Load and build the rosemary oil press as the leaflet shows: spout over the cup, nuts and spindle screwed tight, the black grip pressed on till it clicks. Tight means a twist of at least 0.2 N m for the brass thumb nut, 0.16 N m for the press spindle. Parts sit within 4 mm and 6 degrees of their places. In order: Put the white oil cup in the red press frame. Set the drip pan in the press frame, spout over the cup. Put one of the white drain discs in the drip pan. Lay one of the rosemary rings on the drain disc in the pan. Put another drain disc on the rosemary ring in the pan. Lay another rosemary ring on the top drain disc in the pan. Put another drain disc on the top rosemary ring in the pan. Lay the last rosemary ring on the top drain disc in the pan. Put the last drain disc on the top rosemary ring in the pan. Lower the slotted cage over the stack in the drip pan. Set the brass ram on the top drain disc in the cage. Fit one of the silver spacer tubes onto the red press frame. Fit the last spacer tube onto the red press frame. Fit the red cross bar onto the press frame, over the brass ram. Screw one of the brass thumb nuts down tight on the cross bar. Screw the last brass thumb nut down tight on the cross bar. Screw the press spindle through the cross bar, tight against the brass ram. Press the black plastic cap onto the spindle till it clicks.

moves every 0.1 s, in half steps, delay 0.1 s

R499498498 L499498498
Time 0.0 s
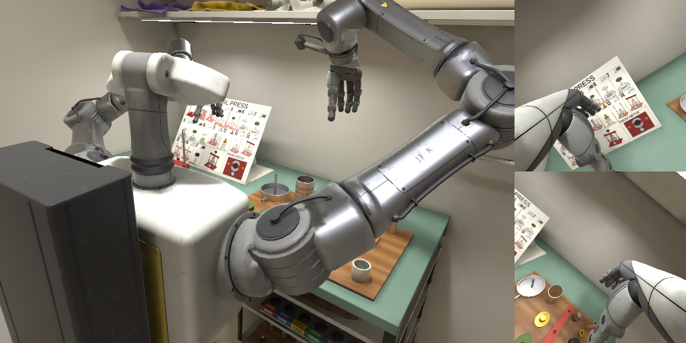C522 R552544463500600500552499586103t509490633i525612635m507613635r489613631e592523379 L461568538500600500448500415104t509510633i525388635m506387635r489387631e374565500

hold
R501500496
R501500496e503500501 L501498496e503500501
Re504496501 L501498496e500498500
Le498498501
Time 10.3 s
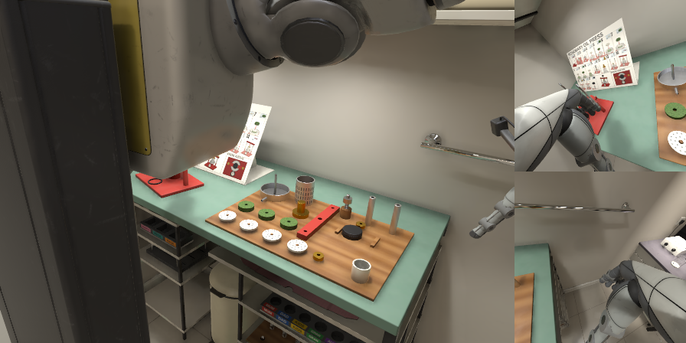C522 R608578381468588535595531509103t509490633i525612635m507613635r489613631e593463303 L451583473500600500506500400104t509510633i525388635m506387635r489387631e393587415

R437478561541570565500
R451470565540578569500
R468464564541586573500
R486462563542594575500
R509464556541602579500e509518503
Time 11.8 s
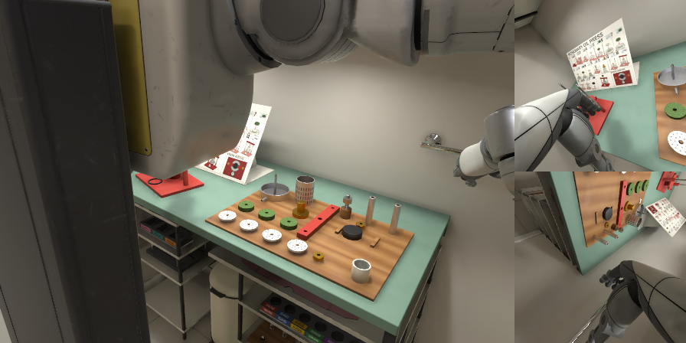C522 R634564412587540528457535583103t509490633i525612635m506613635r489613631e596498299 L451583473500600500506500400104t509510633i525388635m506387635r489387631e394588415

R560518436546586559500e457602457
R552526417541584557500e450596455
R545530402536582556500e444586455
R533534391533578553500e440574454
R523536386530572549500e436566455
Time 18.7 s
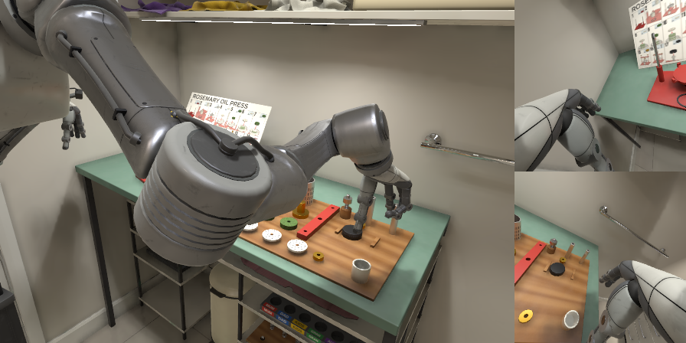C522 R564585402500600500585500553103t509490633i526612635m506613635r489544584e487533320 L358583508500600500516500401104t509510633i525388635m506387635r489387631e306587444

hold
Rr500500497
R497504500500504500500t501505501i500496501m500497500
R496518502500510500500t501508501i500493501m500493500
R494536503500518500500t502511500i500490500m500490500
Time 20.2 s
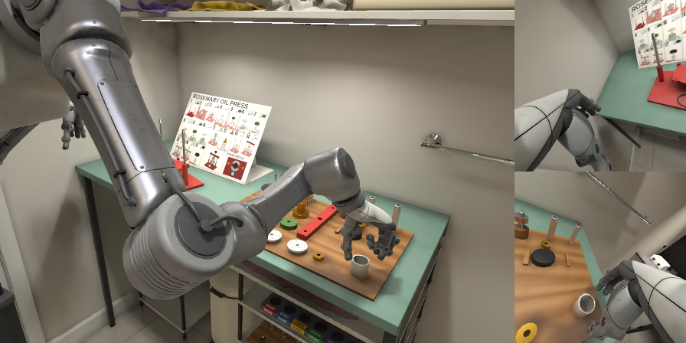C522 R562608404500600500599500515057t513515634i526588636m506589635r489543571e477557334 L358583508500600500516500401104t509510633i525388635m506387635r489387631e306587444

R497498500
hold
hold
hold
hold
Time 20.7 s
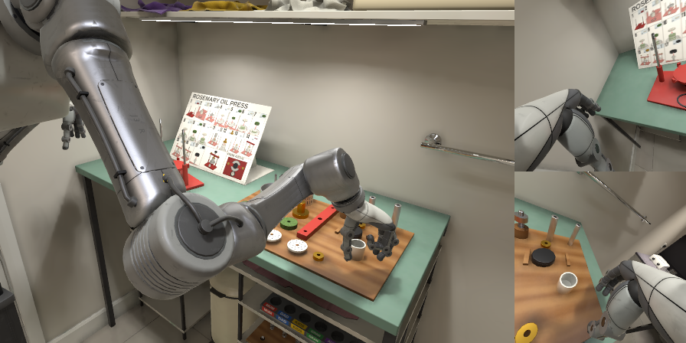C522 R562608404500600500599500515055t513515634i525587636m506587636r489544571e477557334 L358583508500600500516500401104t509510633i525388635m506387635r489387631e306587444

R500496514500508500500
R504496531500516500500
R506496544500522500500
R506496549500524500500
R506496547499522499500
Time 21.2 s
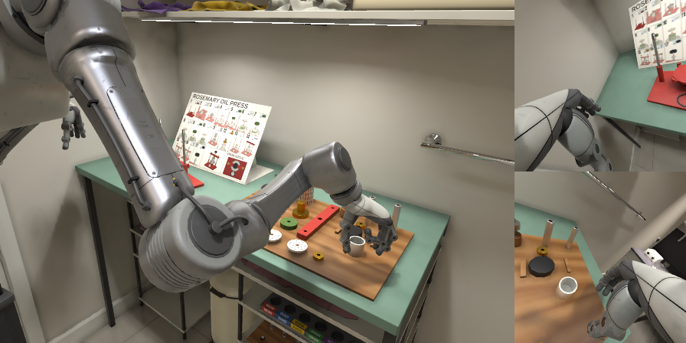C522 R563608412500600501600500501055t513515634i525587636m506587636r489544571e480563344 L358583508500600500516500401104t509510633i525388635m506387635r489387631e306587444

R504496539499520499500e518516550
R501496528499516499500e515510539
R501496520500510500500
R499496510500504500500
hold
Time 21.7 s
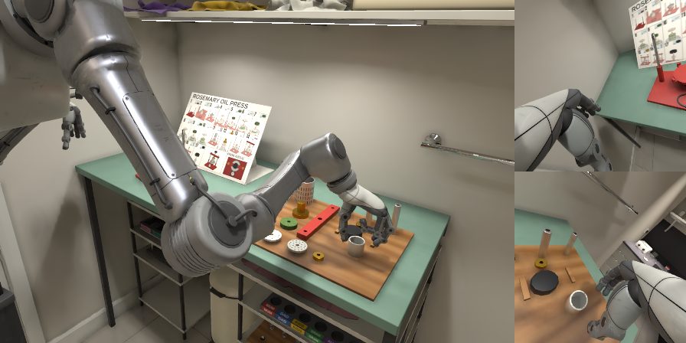C522 R564608419500600500599500488055t513515634i525587636m506587636r489544571e483566353 L358583508500600500516500401104t509510633i525388635m506387635r489387631e306587444

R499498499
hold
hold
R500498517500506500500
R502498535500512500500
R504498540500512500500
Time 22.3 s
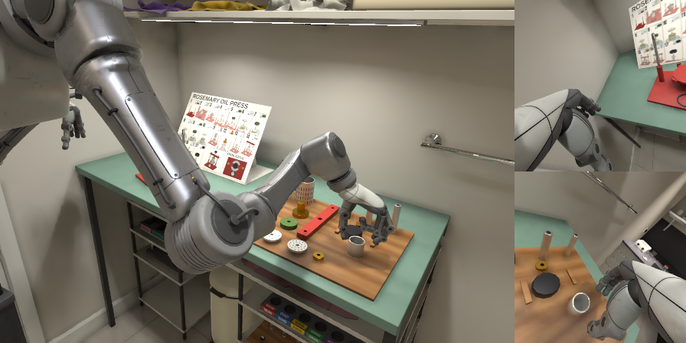C522 R565608422500600500599500485055t513515634i525587636m506587636r489544571e483567355 L358582508500600500516500401104t509510633i525388635m506387635r489387631e306587444

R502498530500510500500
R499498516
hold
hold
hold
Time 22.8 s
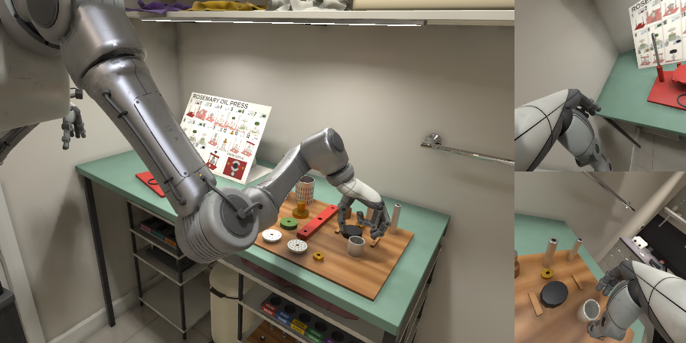C522 R566608427500600500598500480055t513515634i525587636m506587636r489544571e485569363 L358582508500600500516500401104t509510633i525388635m506387635r489387631e306587444

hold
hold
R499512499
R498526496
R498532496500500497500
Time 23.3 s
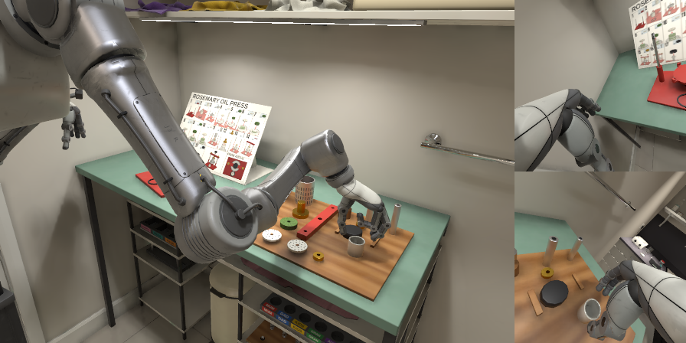C522 R566611427500600500598500480055t513515634i525587636m506587636r489544571e484569364 L358583508500600500516500401104t509510633i525388635m506387635r489387631e306587444

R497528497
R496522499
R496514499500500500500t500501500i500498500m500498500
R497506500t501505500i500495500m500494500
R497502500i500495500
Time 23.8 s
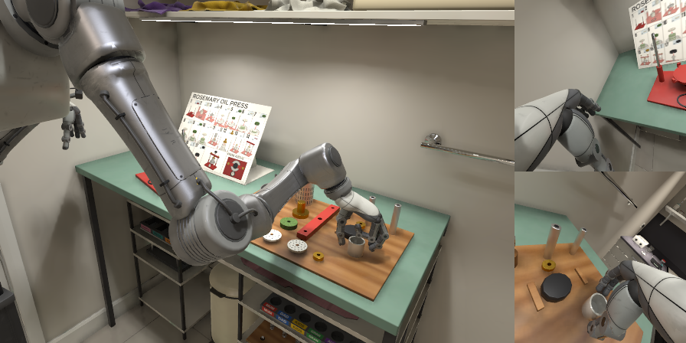C522 R566617427500600500598500480052t513516634i525585636m506585636r489544571e483570364 L358583508500600500516500401104t509510633i525388635m506387635r489387631e306587444

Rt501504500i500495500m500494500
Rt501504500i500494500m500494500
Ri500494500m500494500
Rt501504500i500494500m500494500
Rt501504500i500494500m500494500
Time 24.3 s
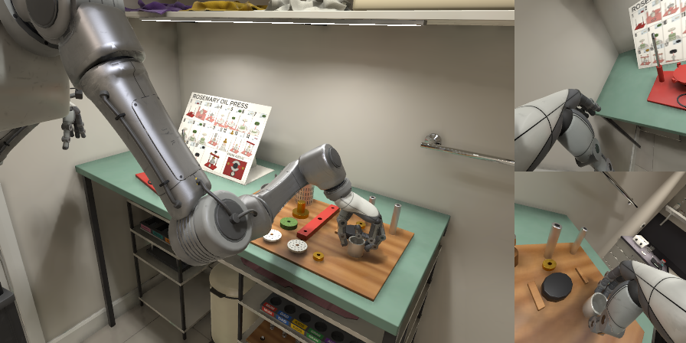C522 R566617427501600500598499480037t514522634i525576636m506575636r489544571e483571364 L358583508500600500516500401104t509510633i525388635m506387635r489387631e306587444

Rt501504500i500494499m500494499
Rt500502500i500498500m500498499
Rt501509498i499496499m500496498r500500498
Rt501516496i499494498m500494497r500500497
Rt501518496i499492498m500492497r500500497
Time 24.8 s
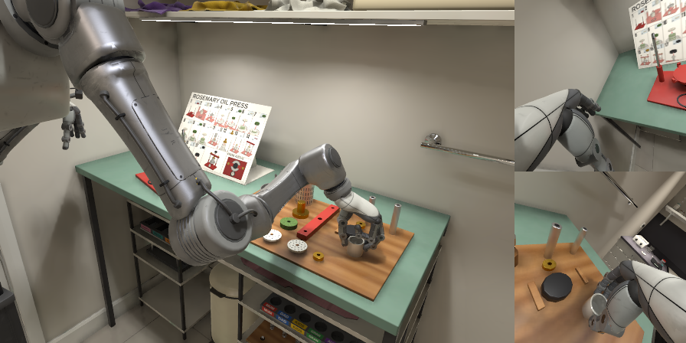C522 R566617427500600500598499480033t514524634i525573636m506573635r489544569e483571364 L358583508500600500516500401104t509510633i525388635m506387635r489387631e306587444

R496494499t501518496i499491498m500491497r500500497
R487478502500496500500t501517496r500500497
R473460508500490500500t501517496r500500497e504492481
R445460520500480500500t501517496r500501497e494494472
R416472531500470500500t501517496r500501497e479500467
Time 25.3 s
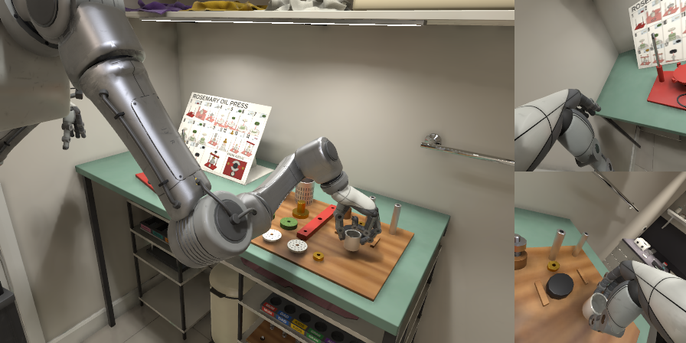C522 R560611429501600500599499487032t514524634i526573636m507572635r489544565e482570361 L358583508500600500516500401104t509510633i525388635m506387635r489387631e306587444

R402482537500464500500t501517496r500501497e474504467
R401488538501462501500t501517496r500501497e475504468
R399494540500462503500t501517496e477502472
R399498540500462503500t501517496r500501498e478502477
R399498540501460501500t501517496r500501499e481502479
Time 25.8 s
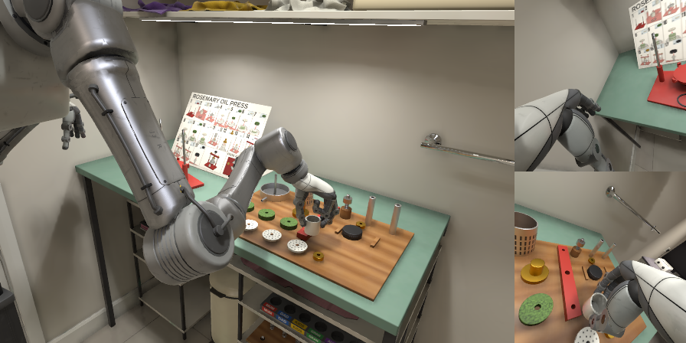C522 R537608438501600500598499518032t514524634i526573636m507572635r489545561e476570354 L358582508500600500516500401104t509510633i525388635m506387635r489387631e306587444

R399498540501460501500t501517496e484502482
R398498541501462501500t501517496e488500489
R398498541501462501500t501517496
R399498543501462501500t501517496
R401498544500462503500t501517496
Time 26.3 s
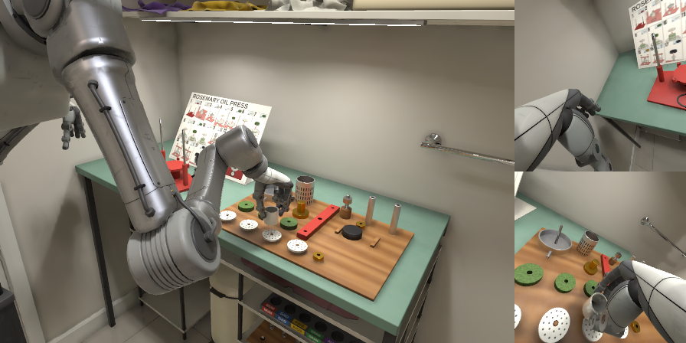C522 R508608450501600500584499553032t514524634i526573636m507572635r489546560e471571350 L358583508500600500516500401104t509510633i525388635m506387635r489387631e307587444

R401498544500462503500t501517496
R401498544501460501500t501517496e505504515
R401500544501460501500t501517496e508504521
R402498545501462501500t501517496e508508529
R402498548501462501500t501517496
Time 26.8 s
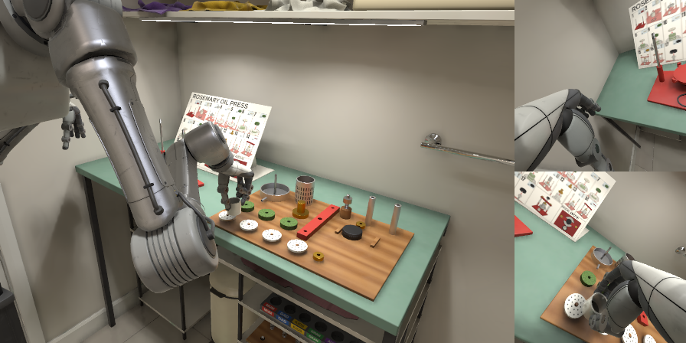C522 R483608462501600500561499579032t514524634i526573636m507572635r489546560e472573355 L358583508500600500516500401104t509510633i525388635m506387635r489387631e306587444

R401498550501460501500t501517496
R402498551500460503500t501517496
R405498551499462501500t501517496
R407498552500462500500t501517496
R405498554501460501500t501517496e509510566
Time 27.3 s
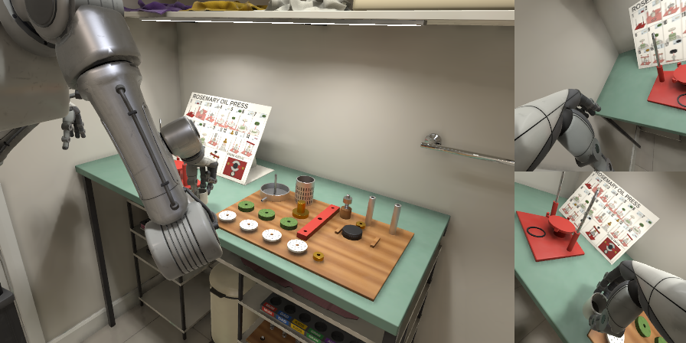C522 R461608474501600500534500594032t514524634i526573636m507572635r489546560e472577365 L358583508500600500516500401104t509510633i525388635m506387635r489387631e307587444

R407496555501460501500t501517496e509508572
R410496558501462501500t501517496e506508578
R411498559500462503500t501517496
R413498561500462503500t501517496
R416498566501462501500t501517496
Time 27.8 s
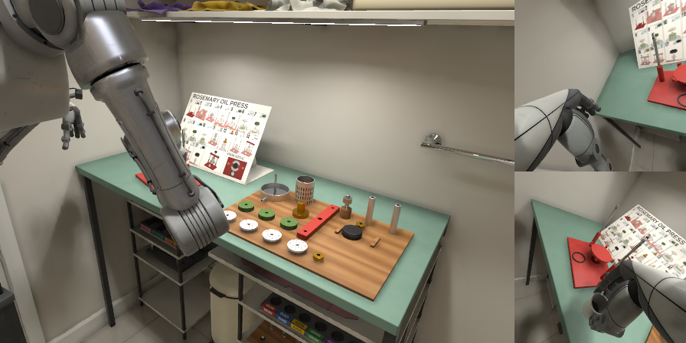C522 R434608491501600500495500600032t514524634i526573636m507572635r489546560e473580390 L358583508500600500516500401104t509510633i525388635m506387635r489387631e306587444

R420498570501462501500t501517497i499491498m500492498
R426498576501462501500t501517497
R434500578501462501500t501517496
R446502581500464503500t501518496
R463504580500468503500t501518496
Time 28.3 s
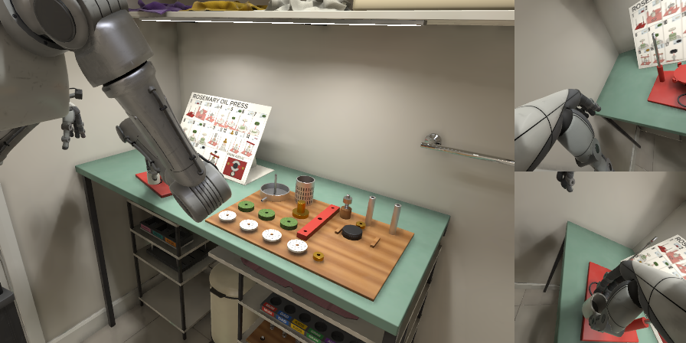C522 R416609511501600500462500592032t514525634i526573636m507573636r489546560e472576416 L357583508500600500516500401104t509510633i525388635m506387635r489387631e306587444

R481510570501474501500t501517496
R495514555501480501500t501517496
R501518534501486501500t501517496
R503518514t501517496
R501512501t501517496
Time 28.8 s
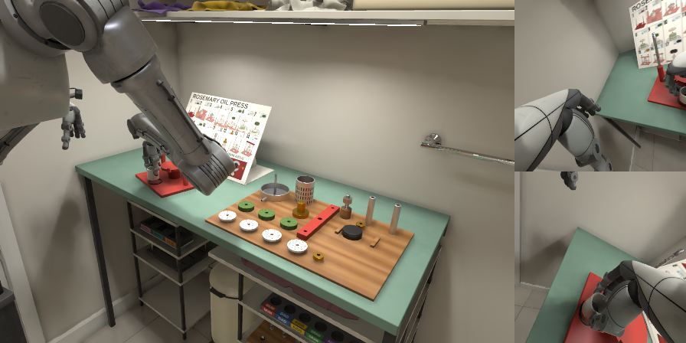C522 R414613524500600500447500585032t514525634i526573636m507573636r489546560e473571429 L357583508500600500516500401104t509510633i525388635m506387635r489387631e306587444

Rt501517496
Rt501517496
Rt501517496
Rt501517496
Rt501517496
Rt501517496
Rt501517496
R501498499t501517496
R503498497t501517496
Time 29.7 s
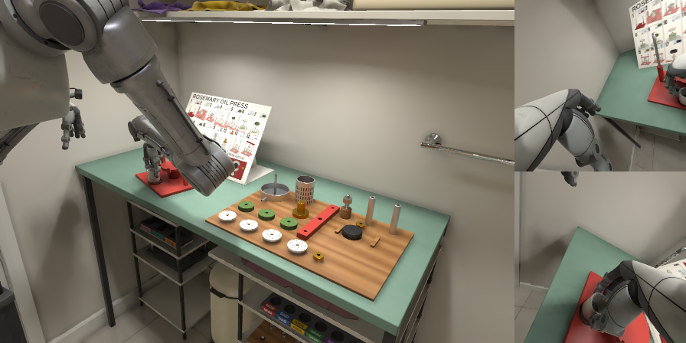C522 R414614524500600500447500585032t514525634i526573636m507573636r489546560e473571429 L357583508500600500516500401104t509510633i525388635m506387635r489387631e306587444

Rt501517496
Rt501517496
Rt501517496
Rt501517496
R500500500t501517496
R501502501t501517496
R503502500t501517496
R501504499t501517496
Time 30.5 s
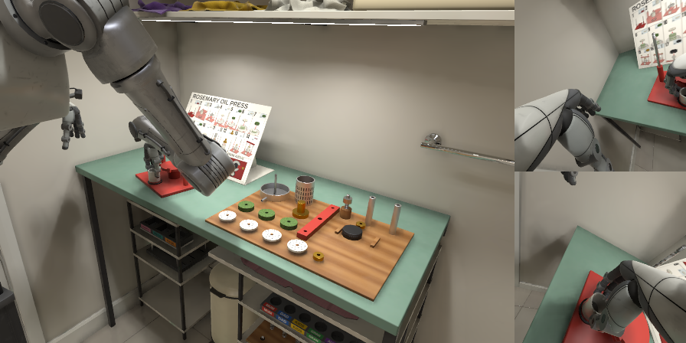C522 R414615524500600500447500585032t514525634i526573636m507573636r489546560e473571429 L357583508500600500516500401104t509510633i525388635m506387635r489387631e306587444

R500506497t501509499i499495499m500496499
Rt500501500i500499500m500499500
R499500499t500499500i500501500m500501500
hold
Rt500500499i500501500m500501500
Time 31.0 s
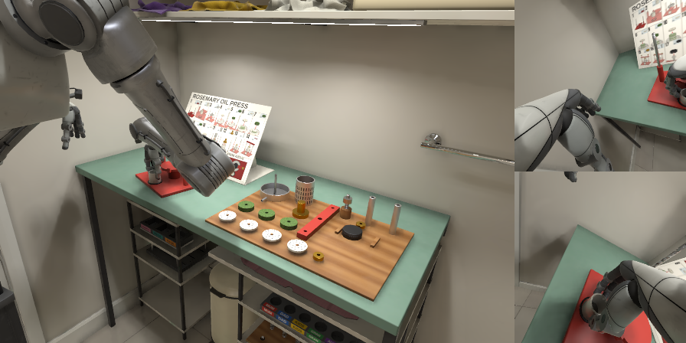C522 R414616524500600500447500585035t514523634i526574636m507574636r489546560e472571428 L357583508500600500516500401104t509510633i525388635m506387635r489387631e306587444

Rt500499500i500501500m500501500
R500498497t499496500i500506500m500506500
Rt499492500i500509499m500510499r500498505
Ri499509500m500509499r500497507
Rt500497500i499505500r500497507
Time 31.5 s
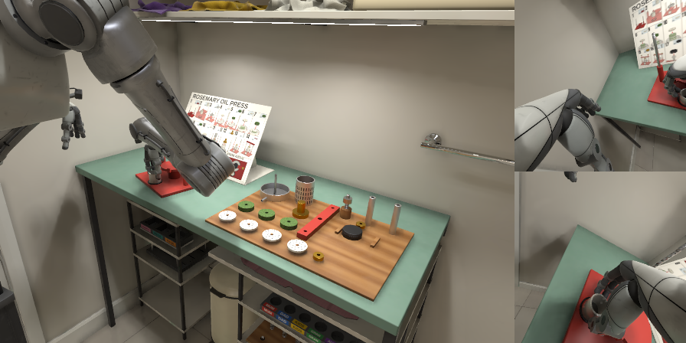C522 R414616524500600500447500585044t513519634i526580636m507579636r489546561e472571428 L357583508500600500516500401104t509510633i525388635m506387635r489387631e306587444

Rt500501500r500499506
R500486497t500499500i500502500m500502500r500500504
R500460497t499496500i500505500m500506500
R499432499t499492500i500508500m500509500r500500502
R500410500t498490500i500510500m500511500r500500501
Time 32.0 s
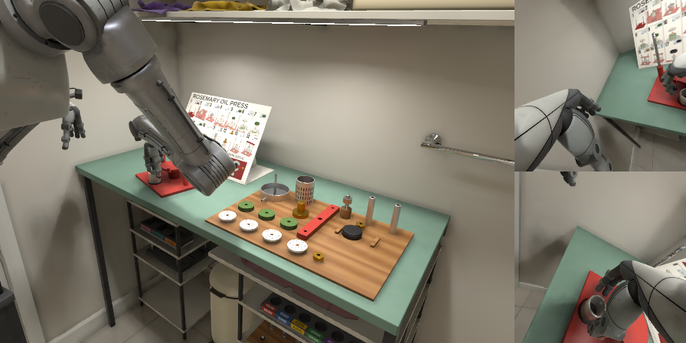C522 R414610524500600500448500585058t512513634i525588636m507588635r489543570e474570430 L357583508500600500516500401104t509510633i525388635m506387635r489387631e306587444

R501396499t498489500i500511500m500511500
R501390499t498489500i500511500m500511500
R497388500t498489500i500511500m500511500
R490386505500498500500t498490499m500511500
R497396509500492500500t499492499i500506500m500509500
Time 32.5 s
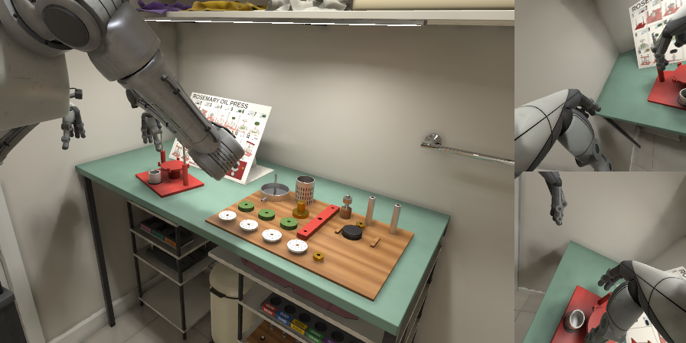C522 R414583524500600501447499585093t510496634i525606636m507606635r489543571e479561440 L358583508500600500516500401104t509510633i525388635m506387635r489387631e306587444

R522412512499486499500i500506499
R555440508499482499500i500504499
R588466495499480501500
R606490484499478501500
R611506478500478500500
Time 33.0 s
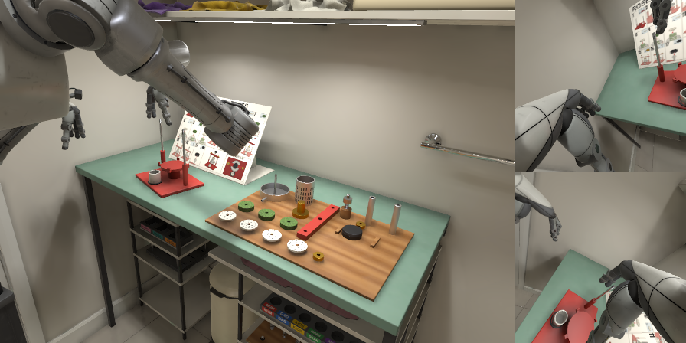C522 R427566526500600501436500576103t509490633i526612635m507613635r489543571e492550440 L357583508500600500516499401104t509510633i525388635m506387635r489387631e306587444

R610516477500478500500
R607520477499478501500
R604522477499480501500
R604522477500480500500
R605520476500478500500
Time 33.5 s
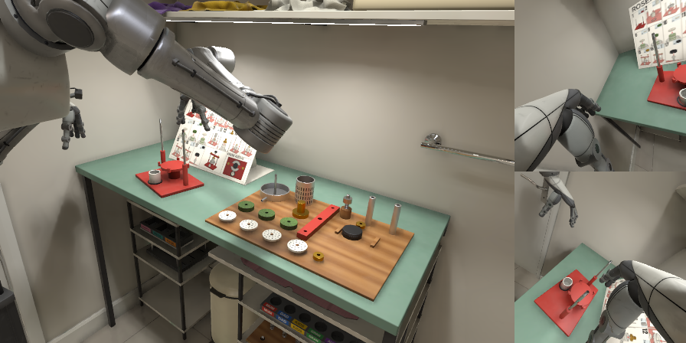C522 R455572520500600501421499562103t509490633i526612635m507613635r489543571e507543426 L358583508500600500516500401104t509510633i525388635m506387635r489387631e306587444

R605520476500478500500
R604522474499478499500
R604522474499478499500
R603522476499478499500
R603522476499480499500
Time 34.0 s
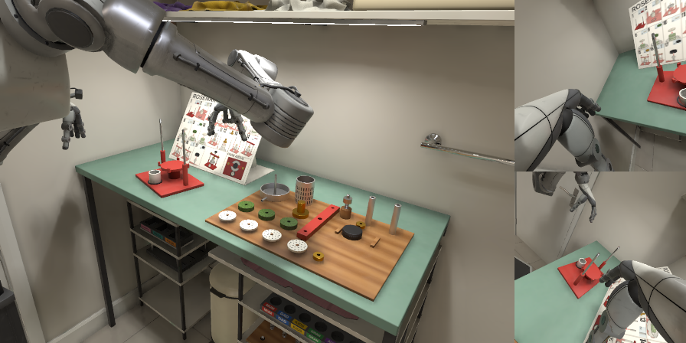C522 R484578514499600501410499544103t509490633i526612635m507613635r489543571e514536419 L358583508500600500516500401104t509510633i525388635m506387635r489387631e306587444

R603526476499480499500
R600534476500478497500
R590542478500480497500
R580550479499482499500
R563558483499486499500
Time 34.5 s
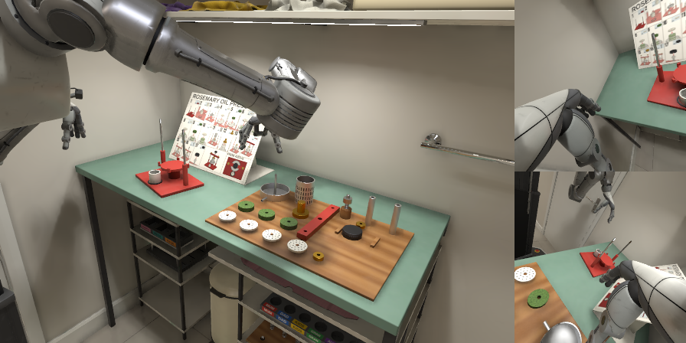C522 R511587507499600501404499526103t509490633i526612635m507613635r489543571e515533421 L358583508500600500516500401104t509510633i525388635m506387635r489387631e306587444

R541558489500490497500
R522552494
R508540497
R501526499500498497500
hold
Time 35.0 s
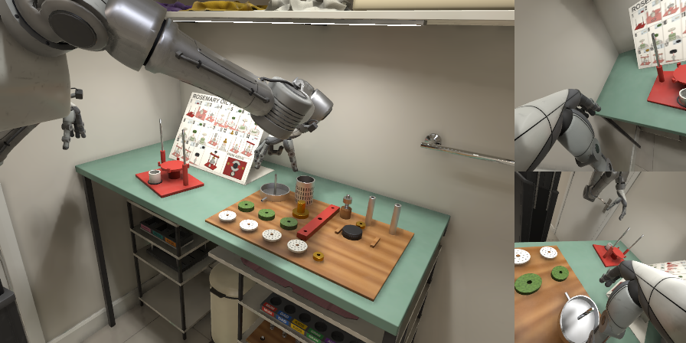C522 R519600505499600501402499520103t509490633i526612635m507613635r489543571e512535426 L358583508500600500516500401104t509510633i525388635m506387635r489387631e306587444

hold
hold
R497498497
hold
hold
hold
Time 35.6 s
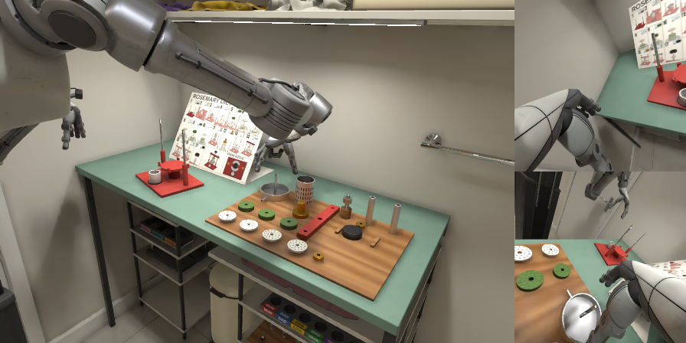C522 R519602505499600500402499519103t509490633i526612635m507613635r489543571e512536426 L358583508500600500516500401104t509510633i525388635m506387635r489387631e306587444

hold
R494496500
hold
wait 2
R499518499
R499538499499502499500
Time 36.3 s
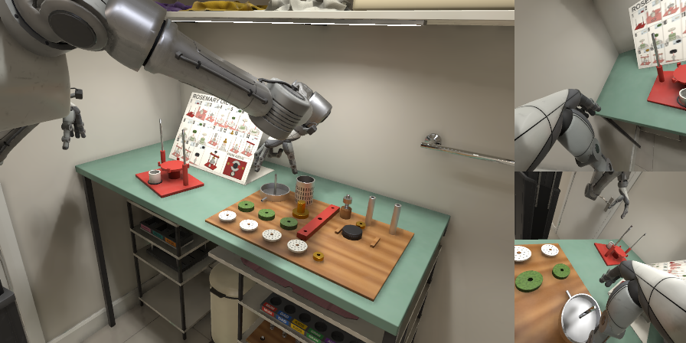C522 R519603506499600501402499519103t509490633i526612635m507613635r489543571e511536427 L358582508500600500516500401104t509510633i525388635m506387635r489387631e306587444

R497546500
R497546500500500497500
R497544497
R497540497
R497530497
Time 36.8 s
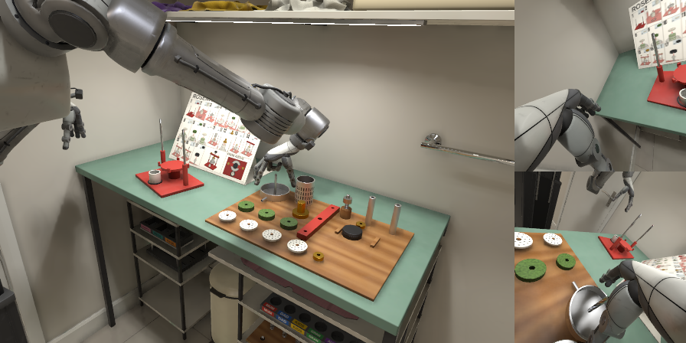C522 R519615506500600500402500520103t509490633i526612635m507613635r489543571e507539431 L358583508500600500516500401104t509510633i525388635m506387635r489387631e306587444

R496520499t501503501i500496501m500498500
R499510499t501507501i500493501m500495500
R499502499
Ri500496500m500495500
R496498499t500498500i500502500m500495500
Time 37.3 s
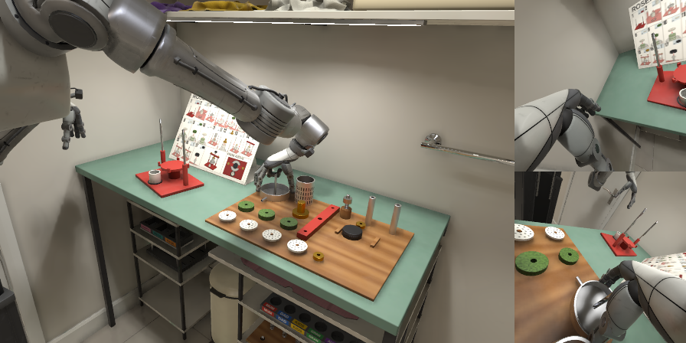C522 R519620506500600500402500520096t510495634i526607635m507608635r489543571e505541433 L358583508500600500516500401104t509510633i525388635m506387635r489387631e306587444

Rm500495500
Rt500509501i500496500m500497500
Rt501527502i499486502m500489500r500501497
Rt502543499i499478502m500480499r500500497
Rt502546497i499477501m500476498r500500497
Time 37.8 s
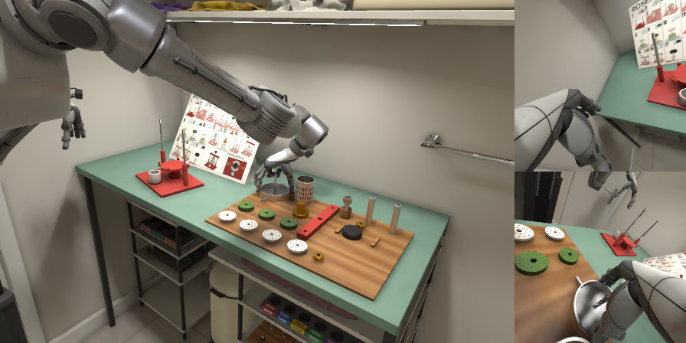C522 R519620506500600500402500520092t510498634i526606636m507606635r489544569e505541433 L358583508500600500516500401104t509510633i525388635m506387635r489387631e306587444

Rt502545497i498476501r500500497
R496492499t501544497r500500497
R496470499t501544497r500500497
R499444499t501544497r500501497
R500418497t501544497r500501497
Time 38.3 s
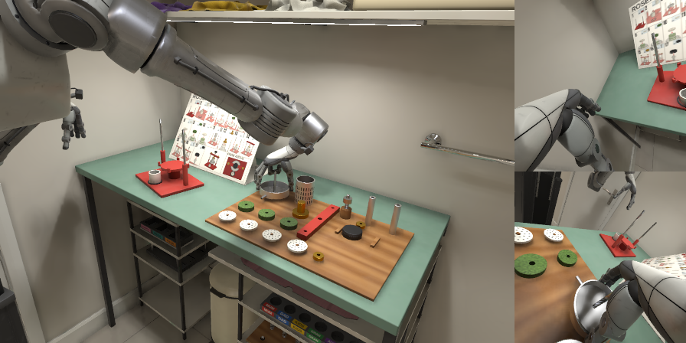C522 R519614506501600500402501520091t510498634i526605636m507605635r489544565e507540430 L358583508500600500516500401104t509510633i525388635m506387635r489387631e306587444

R497400497t501544497r500501497e532466475
R493390499t501544497r500501497e533460476
R484390499t501544497e529462481
R466396498500502503500t501544497r500501499
R448402497500504503500t501544497r500501499
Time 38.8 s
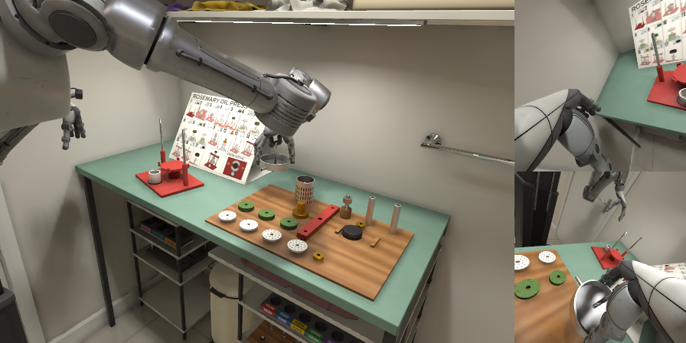C522 R516587506501600500402501521091t510498634i526605636m507605635r489546561e516531422 L358583508500600500516500401104t509510633i525388635m506387635r489387631e306587444

R426420496499504501500t501544497
R412432497499506501500t501544497
R400448499500506503500t501544497
R394462499500506503500t501544497
R390472500500506503500t501544497
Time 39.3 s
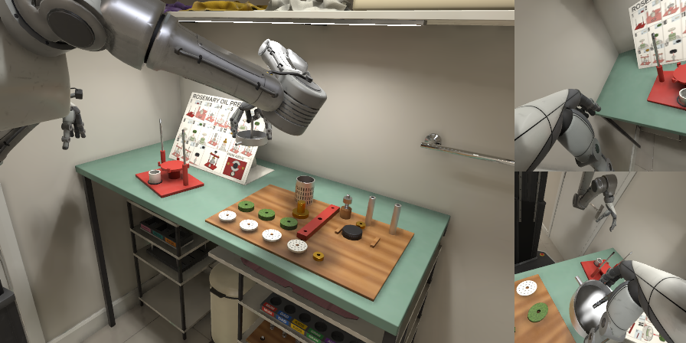C522 R493571505501600500403501526091t510498634i526605636m507605635r489546560e517531416 L358583508500600500516500401104t509510633i525388635m506387635r489387631e306587444

R388476502499506501500t501544497
R390478506499506501500t501544497
R388478507500506503500t501544497
R390478512501506501500t501544497
R390478515501506501500t501544497
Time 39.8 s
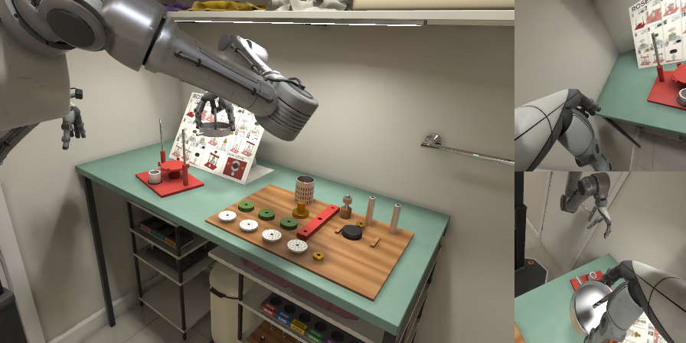C522 R464566507501600500405501531091t510498634i526605636m507605635r489546560e513535422 L358583508500600500516500401104t509510633i525388635m506387635r489387631e306587444

R393478520501506501500t500544497
R395480527501506501500t500544497
R396484537500506500500t500544497
R402486548500506500500t500544497
R420498565501506501500t500544497
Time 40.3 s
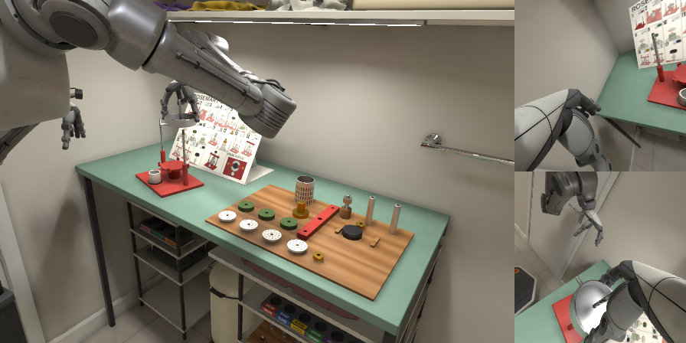C522 R440562515501600499407501536091t510498634i526605636m507605635r489546560e506538435 L358583508500600500516500401104t509510633i525388635m506387635r489387631e306587444

R437514578501506501500t500544497
R464542579t500544497
R486566567503504500500t500544497
R500588544t500544497
R505598521t500544497
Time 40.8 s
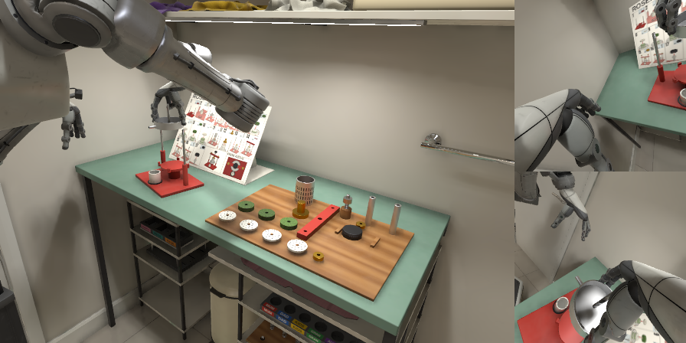C522 R428573534500600499408501540091t510498634i526605636m507605635r489546560e492540451 L357583508500600500516500401104t509510633i525388635m506387635r489387631e306587444

R504600504t500544497
R504594498503502500500t500544497
R503578494t500544497
R504562496t500544497
R503544497t500544497
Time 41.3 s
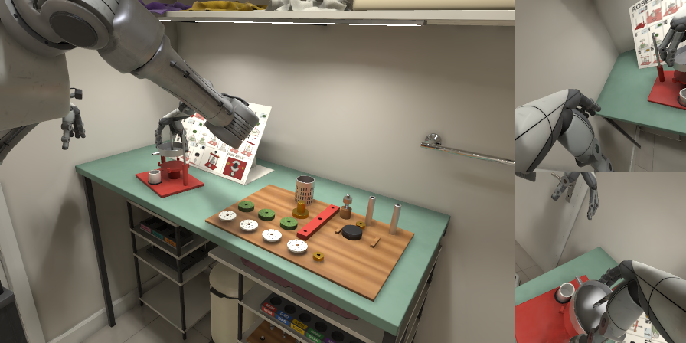C522 R429598535500600499409500541091t510498634i526605636m507605635r489546560e485550448 L357583508500600500516500401104t509510633i525388635m506387635r489387631e306587444

R501530499t500544497
R500516497t500544497
R500506497t500544497
R500502497t499544497
R500502497t499544497
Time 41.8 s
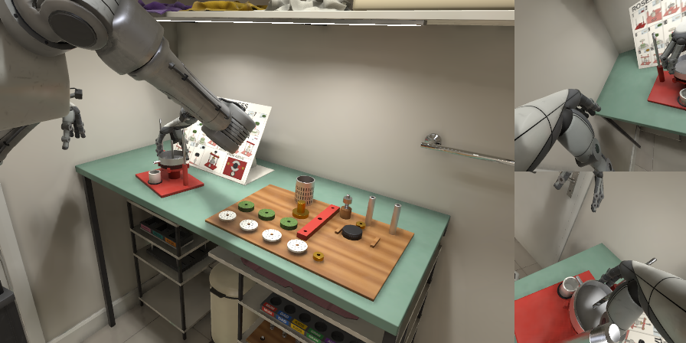C522 R429603536500600500409500541091t510498634i526605636m507605635r489546560e484552447 L357583508500600500516500401104t509510633i525388635m506387635r489387631e306587444

Rt499544497
Rt499544497
Rt499544497
Rt499544497
Rt499544497
Rt499544497
R503498497t499544497
Rt499544497
Rt499544497i498476502
R500496497t499543497
